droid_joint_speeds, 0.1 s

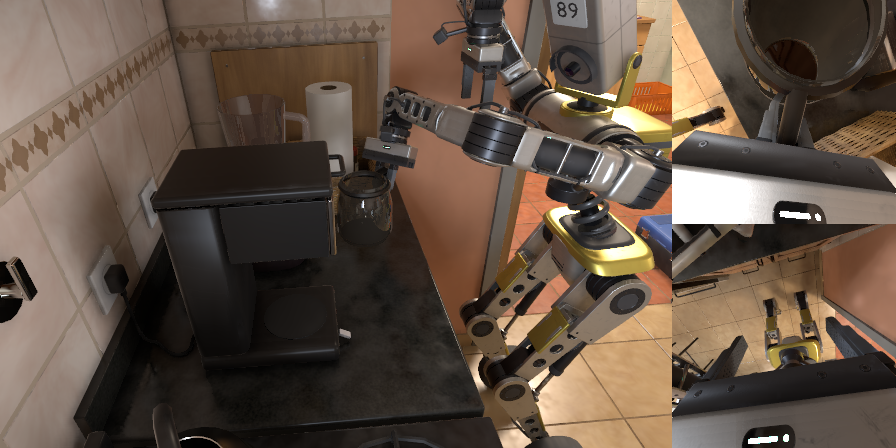R joints 148 19 -98 96 146 -96 77, 280 -24 304, 0 0 -100, 0 -100 0, 110. L joints 110 3 -100 79 89 -101 125, 492 24 115, 27 36 -89, 80 -60 0, 16. Torso joints 368. Camera 631 908 610, -3 -84 -54, -100 7 -4

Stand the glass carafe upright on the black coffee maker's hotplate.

[0.00, 0.00, 0.00, 0.00, 0.00, 0.00, 0.00, 0.00, 0.05, 0.77, 0.02, 0.89, -0.21, 0.21, -0.43, 1.00, 0.000]
